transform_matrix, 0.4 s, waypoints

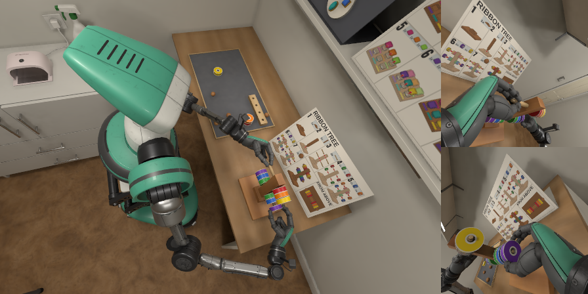R 467 -390 930, -4 100 4, 98 5 -19, 46, tips 15 15 124, 24 76 125, 6 77 125, -10 43 56, -22 42 51. L 461 -216 1032, 0 -100 -6, -98 -1 21, 0, tips 17 -41 123, 24 -54 125, 5 -55 124, -10 -43 56, -22 -42 51. Base. Camera 100 -411 1783, 24 37 -90, 95 -30 13
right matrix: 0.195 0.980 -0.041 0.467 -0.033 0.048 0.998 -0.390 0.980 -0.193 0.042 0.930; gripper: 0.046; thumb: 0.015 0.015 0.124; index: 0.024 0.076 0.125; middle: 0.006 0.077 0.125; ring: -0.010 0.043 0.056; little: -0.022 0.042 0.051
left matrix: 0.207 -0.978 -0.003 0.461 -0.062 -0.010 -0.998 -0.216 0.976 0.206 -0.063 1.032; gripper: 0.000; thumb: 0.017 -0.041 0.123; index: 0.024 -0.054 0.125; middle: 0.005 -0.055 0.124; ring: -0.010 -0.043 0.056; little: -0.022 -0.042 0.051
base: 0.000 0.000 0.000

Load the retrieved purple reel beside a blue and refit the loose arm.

right matrix: 0.194 0.981 -0.024 0.466 -0.037 0.031 0.999 -0.382 0.980 -0.193 0.042 0.929; gripper: 0.032; thumb: 0.016 0.029 0.122; index: 0.023 0.070 0.124; middle: 0.006 0.070 0.123; ring: -0.011 0.044 0.055; little: -0.021 0.041 0.052
left thumb: 0.018 -0.056 0.117; index: 0.022 -0.045 0.122; middle: 0.005 -0.047 0.121; ring: -0.011 -0.042 0.056
